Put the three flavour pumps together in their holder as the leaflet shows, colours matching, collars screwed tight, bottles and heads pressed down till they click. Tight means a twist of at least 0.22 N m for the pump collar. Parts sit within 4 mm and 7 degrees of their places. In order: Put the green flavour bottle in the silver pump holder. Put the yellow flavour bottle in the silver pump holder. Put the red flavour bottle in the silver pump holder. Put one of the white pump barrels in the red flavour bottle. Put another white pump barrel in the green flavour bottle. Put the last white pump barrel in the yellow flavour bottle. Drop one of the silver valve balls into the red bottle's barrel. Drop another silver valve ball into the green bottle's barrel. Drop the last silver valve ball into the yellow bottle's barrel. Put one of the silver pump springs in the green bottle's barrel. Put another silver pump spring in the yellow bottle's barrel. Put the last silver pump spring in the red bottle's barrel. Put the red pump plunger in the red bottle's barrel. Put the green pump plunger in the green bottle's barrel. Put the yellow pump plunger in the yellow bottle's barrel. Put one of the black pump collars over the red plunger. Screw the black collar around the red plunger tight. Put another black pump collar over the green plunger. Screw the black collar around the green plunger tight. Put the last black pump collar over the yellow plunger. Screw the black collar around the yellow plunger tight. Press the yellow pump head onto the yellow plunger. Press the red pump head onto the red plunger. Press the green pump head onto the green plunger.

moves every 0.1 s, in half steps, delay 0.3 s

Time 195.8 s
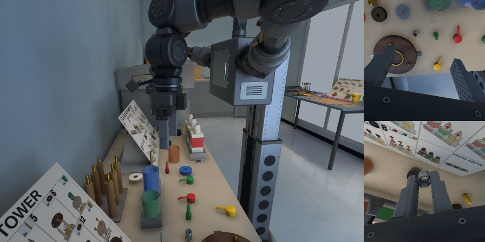C517 R458566519489599491437500578018e463473580 L492550367500600500519500598078e546470343

R500498500 B492500498
B480500494
B465500493
B453500495
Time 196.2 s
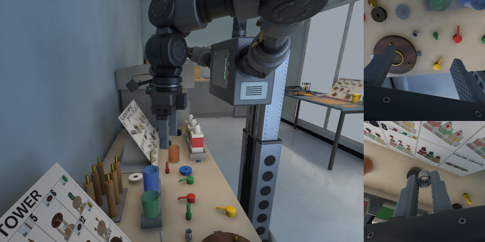C517 R458566519489599491437500578018e465473581 L492550367500600500519500598078e546471343

B443500492
B438500489
B438499489
B442499489
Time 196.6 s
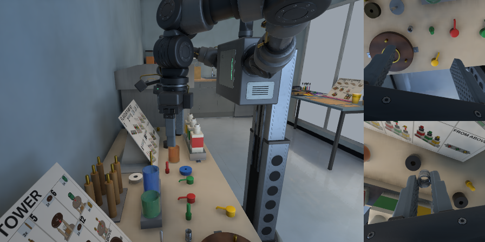C517 R474567526489599492441500580018e486473589 L502550373500600500523500597078e558470347

B449499488
B460499489
B474499493
B489499497
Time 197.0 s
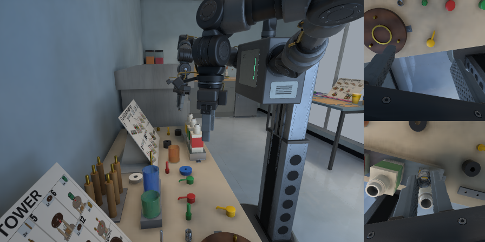C517 R502566533488599492444500583018e514473595 L523550379500600500527500596078e576471351

hold
hold
hold
hold
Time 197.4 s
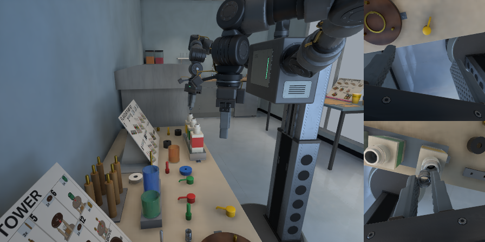C517 R512566535488599492445500584018e522473596 L531550381499600500528500596078e582471351

hold
hold
hold
hold
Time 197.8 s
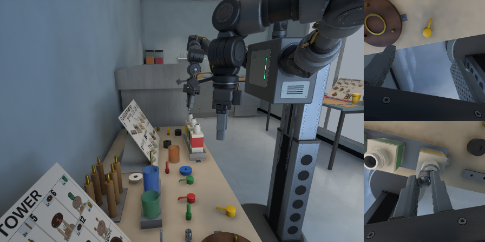C517 R511566535488599492445500584018e522473596 L529550381500600500529500596078e581470352

hold
hold
R505500511 B500500500
R504502517500502500500
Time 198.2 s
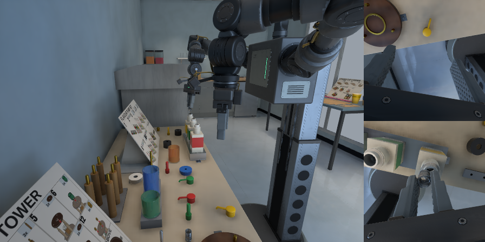C517 R511566535488599492445500584018e522473596 L529550381500600500529500596078e581471352

R502502514
hold
hold
hold
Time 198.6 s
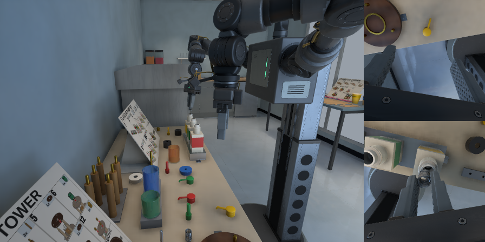C517 R511566538488599492446500584018e523474599 L529550381500600500529500596078e581471352

hold
hold
R500512502
R500524502
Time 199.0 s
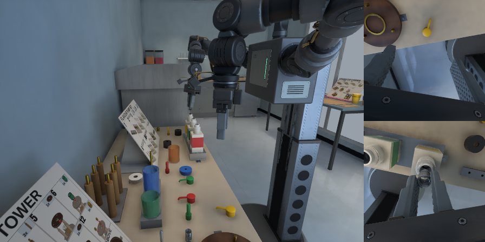C517 R511566538488599493446500584018e523473599 L529550381500600500529500596078e581471352

R502528502
R500520500
hold
R500502500
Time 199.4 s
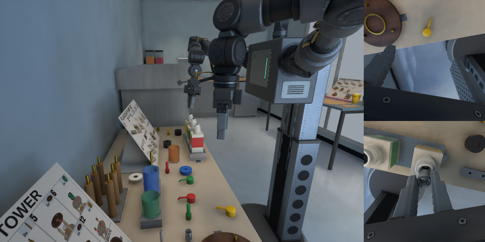C517 R511570538488599493446500584018e522476598 L529550381500600500529500596078e581471352

hold
hold
R500506500
R502512500
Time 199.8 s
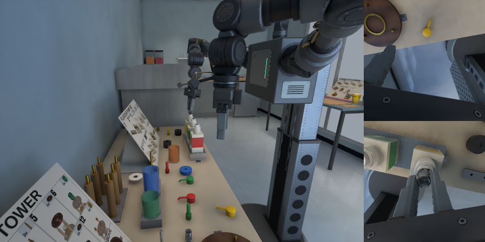C517 R511571538488599493446500584018e521477598 L529550381500600500529500596078e581471352

R502510500
hold
hold
R500508500 L495516493500500500460
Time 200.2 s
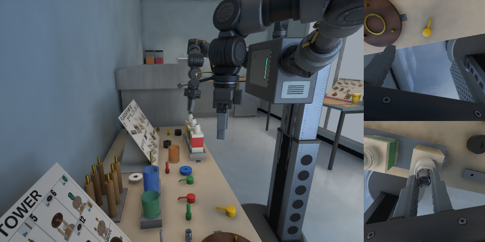C517 R512573538488599493446500584018e521479598 L529550381500600500529500596078e581471352

R500514500 L486534486500500500460
R500518500 L471564476500500500460
R498514500500500500512 L460586468
L455600462500500502474
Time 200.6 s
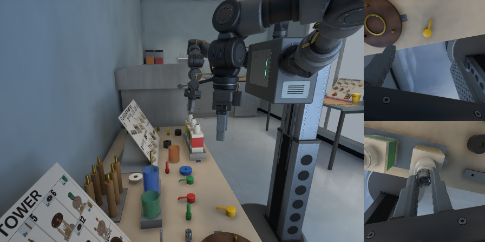C517 R512575538488599493446500584018e521480598 L528553380500600500529500596077e580472352

R500500500 L455602460e463552505
R502484500 L455602460e463564505
R501470506 L455602460e460572509
R501462522500500498500 L455602460e460572513
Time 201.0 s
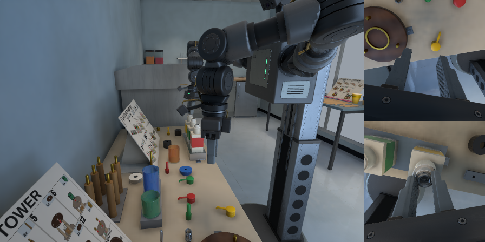C517 R511576538488599493446500584030e520481598 L519573373500600500529500596036e572481353

R502458545503500496500 L455602460
R502452573505500493500 L459592464
R504446591505500491500e551460572 L464578471
R502442601505500491500e560460577 L474556480
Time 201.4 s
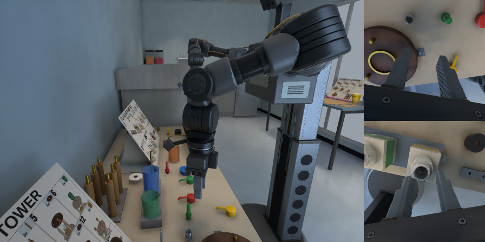C517 R512569542489599493446500584030e524476603 L510594364501600500529499596036e563495356

R505442600505500491500e561464571 L484534488
R504444591505500491500e557466556 L493516493
R504452577505500493500e551458539
R503468555505500495500e535468523
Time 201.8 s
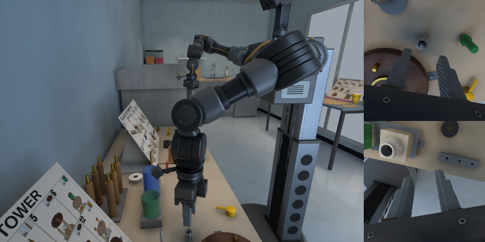C517 R512558562495600497446500584030e535469618 L505606359500600500529500596036e556503360

R502480533e521482511
R500490516502500498500
hold
hold
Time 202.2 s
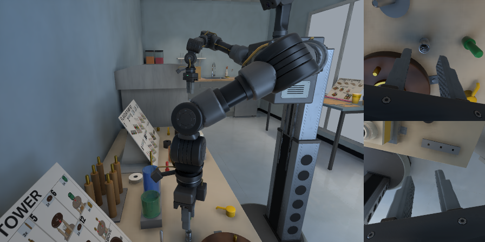C517 R513550574499600499446500584030e543463624 L505607359500600500529500596036e556503360

hold
L500510502
L500524502500500498500
L500540500
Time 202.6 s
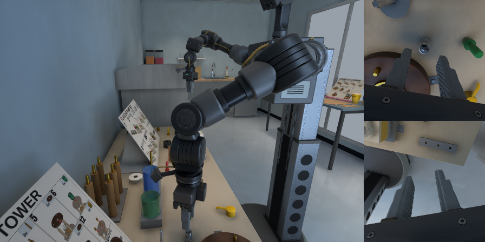C517 R512550575499600500446500584030e544462625 L504607359499600500529500596036e556503360

L500546500e493540509
L500540500
L502526500
L502510500
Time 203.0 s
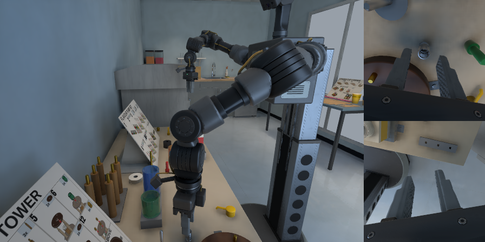C517 R512550575499600500446500584030e544462625 L504614359501600500529500596036e554508362

hold
hold
L500500500
L500500500500500500477
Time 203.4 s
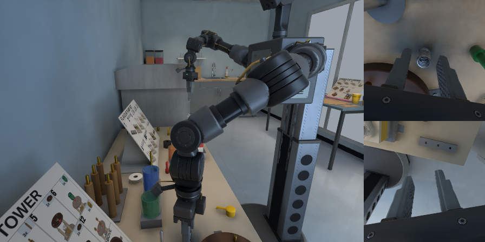C517 R513550575499600500446500584030e544462625 L504618359500600500529500596036e554511363

hold
hold
L500500500
hold
hold
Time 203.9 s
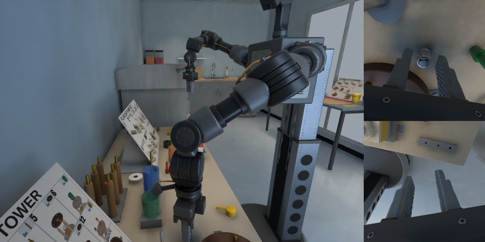C517 R513550575499600500446500584030e544462625 L504618359500600500529500596019e554511363

L500496500
L500480502500500500494
L501460508
L504438531
L509424556
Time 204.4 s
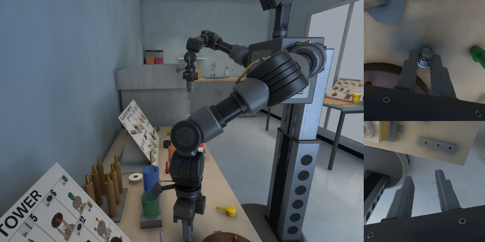C517 R512550575499600500446500584030e544462625 L504617359501600500529500596018e554510362

L511420584
L514428605
L516442619
L515454625
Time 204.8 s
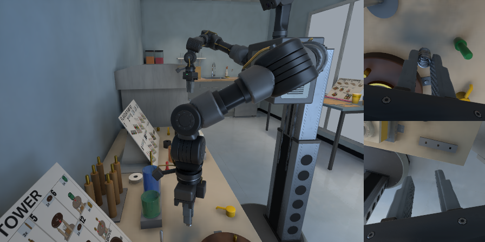C517 R513550574499600500446500584030e544462624 L505604367500600500529500596018e557502359

L515462627e461478533
L515464629e452478544
L518464632e447480551
L516462631e443476559
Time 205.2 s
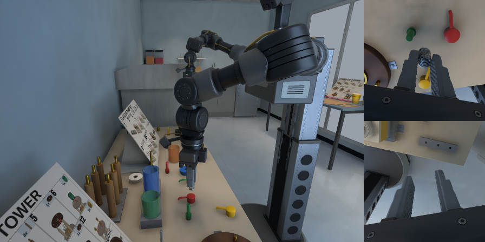C517 R513550575499600500446500584030e544462624 L508592391500600500529500596018e553497363

L517462629e440462570
L517462629e438456582
L517462629e441462589
L517462627e446454600
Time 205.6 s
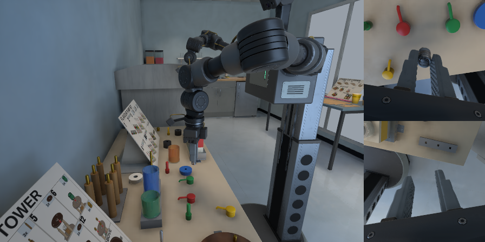C517 R513550575499600500446500584030e544462624 L511585418500600500529500596018e542491374

L517462627e451452606
L517460627500500500500e456458611
L517464629e462472612
L517464627e470476613
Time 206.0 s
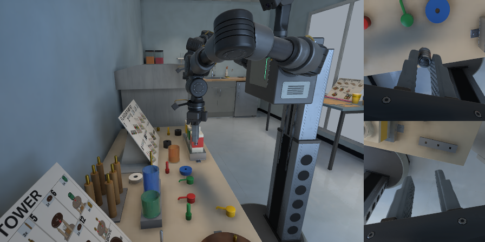C517 R512550575499600500446500584030e544462624 L514577444500600500529500596018e530481395

L516470619e479480608
L515476609
L511486580
L505494549
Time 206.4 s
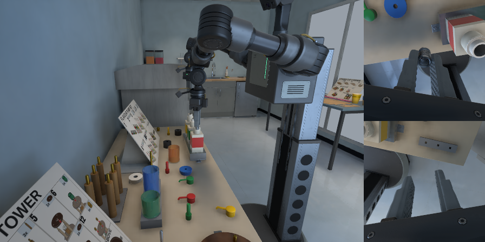C517 R512550575499600500446500584030e544462624 L518569471500600499528500596018e524476418

L503498523
L501500506
hold
hold
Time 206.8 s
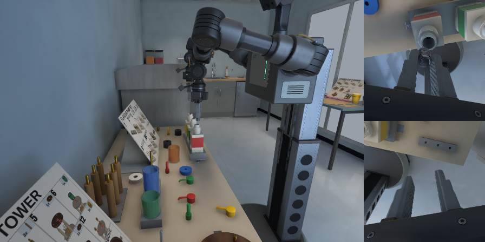C517 R513550575499600500446500584030e544462624 L520567486500600499529500596018e522475430

L494512499
L488524500
L490526501
L494518499
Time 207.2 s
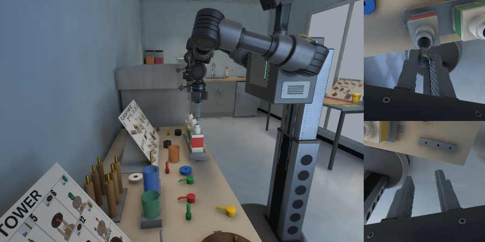C517 R513550575499600500446500584030e544462625 L520567486500600500529500596018e522476430

hold
L502502500
hold
hold
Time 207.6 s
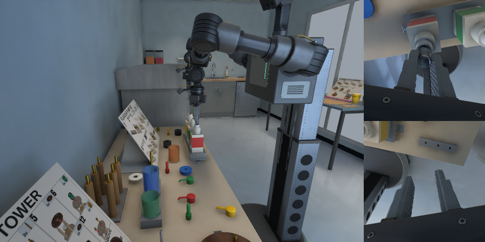C517 R512550575499600500446500584030e544462625 L518572486500600500529500596018e521479430

L500506498
R500500500 L500512498
L500510498
L500504500
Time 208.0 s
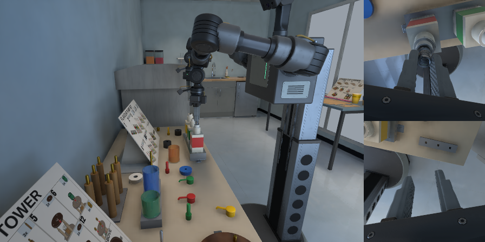C517 R513550575499600500446500584030e544462625 L518572486500600500529500596018e521479430

hold
hold
L500506500
L500514500
L500516500
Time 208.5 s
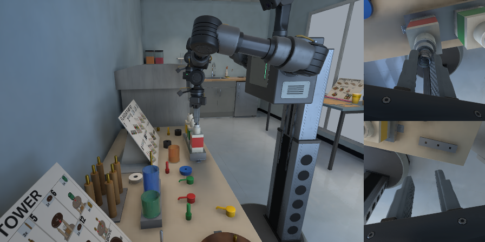C517 R513550575499600500446500584030e544462625 L518573486500600500529500596018e521480430

L500514500500498500512
hold
hold
hold
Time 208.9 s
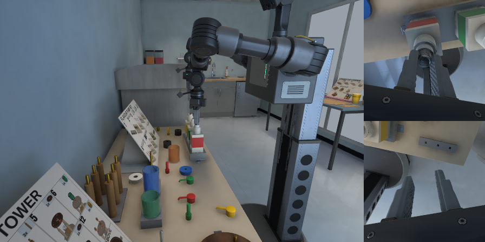C517 R512550575499600500446500584030e544462625 L518576486500600500528500596018e521482431

L500498498
L500486498
L495472493
L481474477500494500500
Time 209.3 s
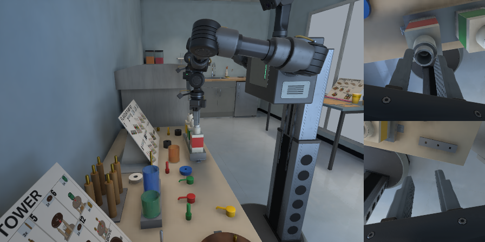C517 R513550575499600500446500584030e544462625 L518577486500600500528500596030e521482431

L465490459500488500500
L444516436500482500500
L430538422500478500500
L425560415500476500500e501540446
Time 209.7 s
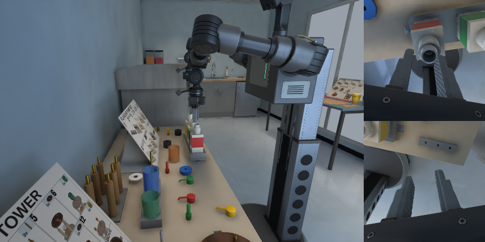C517 R513550575499600499446500584030e544462625 L514572482500600500524500597030e521480426

L428570421500478500500e502542458
L430576422500478502500
L432574424500478502500
L437570429500480502500
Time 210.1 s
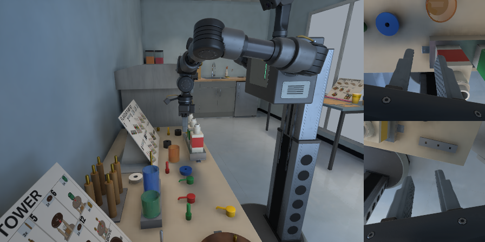C517 R512550574499600500446500584030e544462625 L500583465501600500508500600030e522487416

L442564434500482502500
L456546452500486502500
L472528472500492502500
L489512488
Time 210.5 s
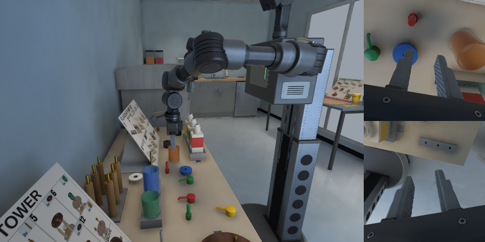C517 R513550575499600500446500584030e544462625 L487598450501600500494500600030e522498411

L498504498500498500500
hold
hold
L498516500
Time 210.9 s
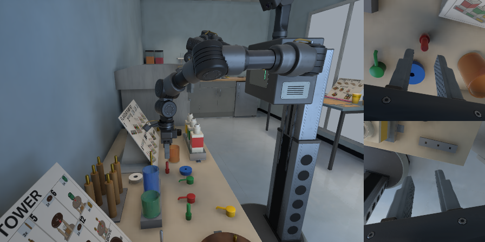C517 R513550575499600500446500584030e544462625 L483601446500600500490500599030e522501411

L498534500
L498552500
L498558500
L500552500
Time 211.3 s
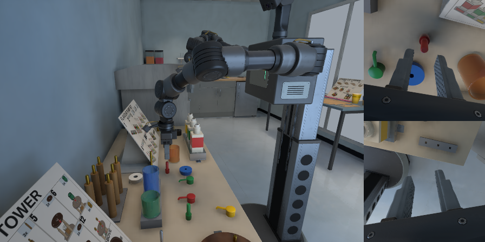C517 R513550575499600500446500584030e544462625 L483605446501600500489500599030e522503412

L500534500
L500516500
hold
hold
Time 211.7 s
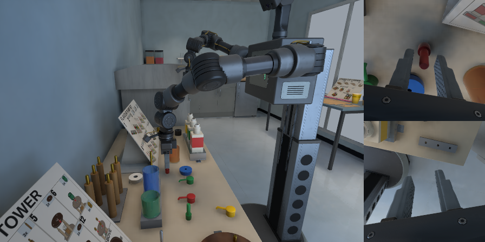C517 R512550575499600500446500584030e544462625 L482615446501600500489500599030e522511414

hold
L500500500500500502478
hold
hold
hold
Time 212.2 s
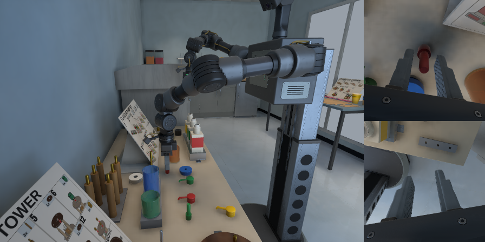C517 R513550575499600500446500584030e544462625 L483615446500600500489500599030e522511414

hold
hold
L500490500
L500472500
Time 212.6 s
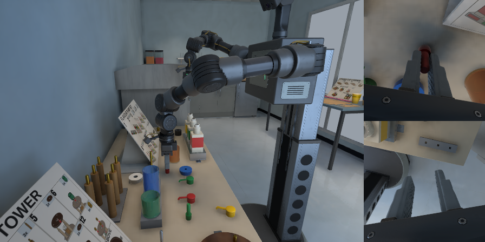C517 R513550575499600500446500584030e544462625 L483616446500600500489500599011e522511414

L509454509
L525442526
L541430542e497446495
L551418553500500498500
L558410560
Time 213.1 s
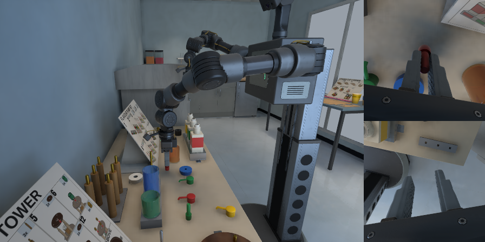C517 R512550575499600500446500584030e544462625 L484609448499600500489500599011e522505412

L560412561
L558410562500498498500
L558410562
L560410563e505420539
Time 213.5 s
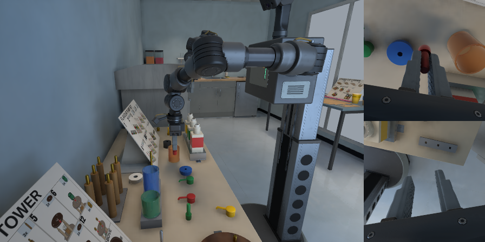C517 R513550575500600500446500584030e544462625 L494592459499600500489500599011e522493412

L564416565e507414549
L565430568
L567450570500498498500
L557472558
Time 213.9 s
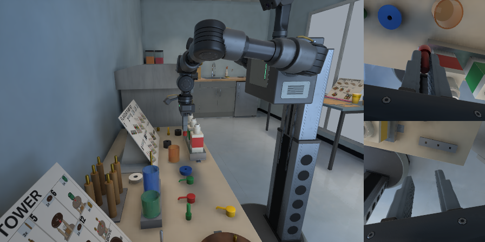C517 R512550575500600500446500584030e544462625 L506574471499600500488500599011e523478419

L539488540
L521496523
hold
hold
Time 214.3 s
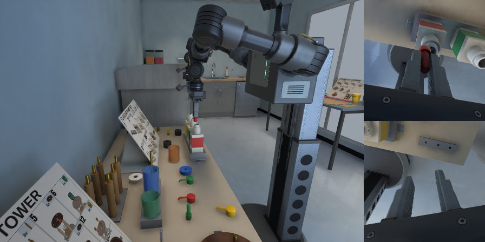C517 R513550575499600500446500584030e544462625 L518565484500600500488500599011e523473428

hold
L494514499
L488526498
L490528499
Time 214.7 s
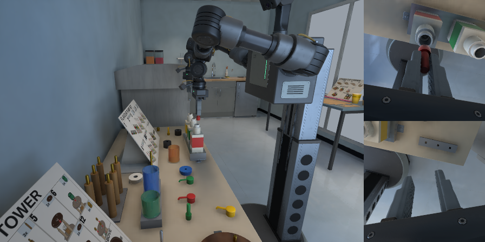C517 R513550575499600500446500584030e544462625 L520565486500600500488500599011e523473429

L496520499
L500518500
L502518498
L502514498
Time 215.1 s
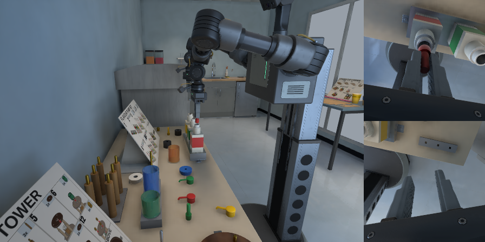C517 R512550575499600500446500584030e544462625 L518569486500600500488500599011e522477430

hold
hold
hold
L500506500
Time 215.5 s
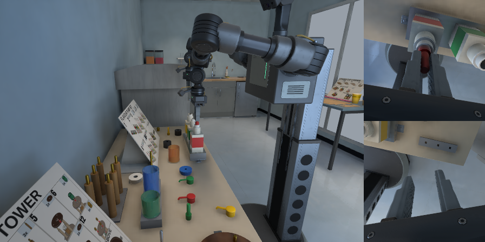C517 R513550575499600500446500584030e544462625 L518572486500600500488500599011e521479430

L500512500
L500516500
L500512500500500500517
L500508500
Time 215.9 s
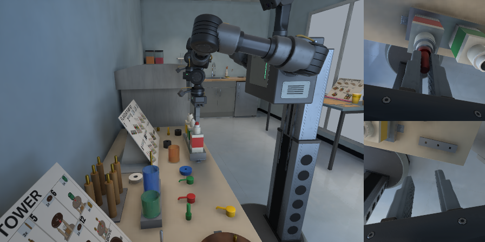C517 R513550575499600500446500584030e544462625 L518573486500600500488500599011e521480430

hold
hold
L502496500
L500476500
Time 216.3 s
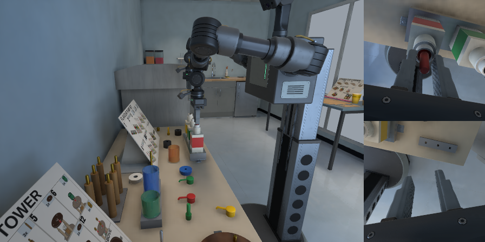C517 R512550575499600500446500584030e544462625 L518575486500600500487500599028e521481430

L500454498
L500442488
L498448473e514458474
L492472440e514474443
